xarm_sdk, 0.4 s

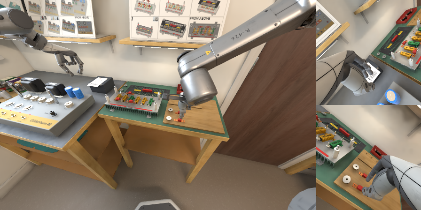R 480 -146 66, 0 0 -100, 96 -27 0, 8, tips 16 33 134, 17 68 135, 7 47 80, -11 44 72. L 705 382 189, 0 0 -100, -79 62 0, 21, tips 15 -32 134, 26 -69 136, 7 -70 135, -11 -44 71. Base. Head -5 41. Camera 139 -6 421, 75 -6 -65, -8 -100 0
right.set_servo_cartesian([480.3, -145.7, 66.4, 179.8, -0.2, 74.5])
right.set_gripper_position(65)
right.move_thumb(15.7, 33.3, 133.9)
right.move_index(17.0, 67.9, 135.5)
right.move_middle(6.6, 46.9, 80.0)
right.move_ring(-10.8, 43.6, 71.6)
left.set_servo_cartesian([705.0, 382.3, 189.0, 180.0, -0.2, -128.1])
left.set_gripper_position(175)
left.move_thumb(15.5, -32.0, 134.3)
left.move_index(25.6, -69.2, 135.7)
left.move_middle(7.0, -69.9, 135.2)
left.move_ring(-10.8, -43.7, 71.1)
base.move(0.0, 0.0, 0.0)
head.move(-4.7, 40.6)

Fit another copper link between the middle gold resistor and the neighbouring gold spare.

right.set_servo_cartesian([481.3, -144.9, 46.7, 179.9, -0.1, 73.4])
right.set_gripper_position(63)
right.move_thumb(15.5, 33.1, 133.9)
right.move_index(16.6, 67.5, 135.5)
right.move_middle(6.4, 47.5, 79.9)
right.move_ring(-10.5, 43.5, 71.6)
left.set_servo_cartesian([705.1, 382.3, 189.0, 180.0, -0.2, -128.1])
left.set_gripper_position(177)
left.move_thumb(15.6, -31.8, 134.3)
left.move_index(25.6, -68.4, 135.7)
left.move_middle(6.3, -70.0, 135.3)
left.move_ring(-10.8, -43.6, 70.6)
base.move(0.0, 0.1, 0.0)
